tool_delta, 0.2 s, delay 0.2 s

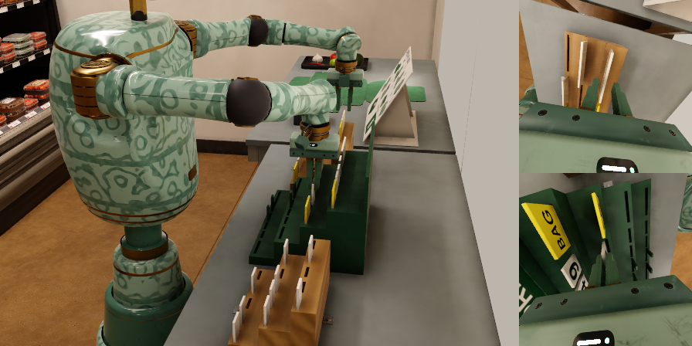R 121 606 1348, 0 100 0, -98 0 20, 4. L 263 594 1919, -1 100 0, 98 1 -21, 24. Base. Camera 778, -1 39 92, 100 1 0

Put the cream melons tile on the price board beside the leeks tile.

R500501501500500500496 L499500503500500500500
